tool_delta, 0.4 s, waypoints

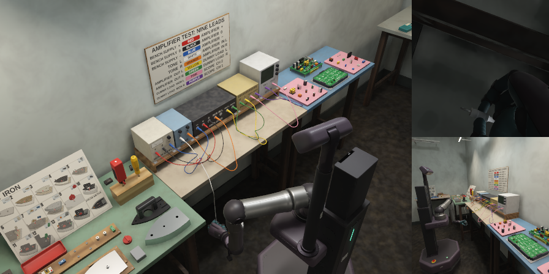R -41 1672 1216, 12 35 93, -99 -4 14, 0, tips 17 35 106, 19 55 108, 6 45 63, -10 43 56, -22 41 51. Base. Camera 2113, -4 65 76, 100 6 0

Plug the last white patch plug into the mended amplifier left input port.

R497468469517537513499t501506497i501494496m500499500r500500500l500500500 B500500500
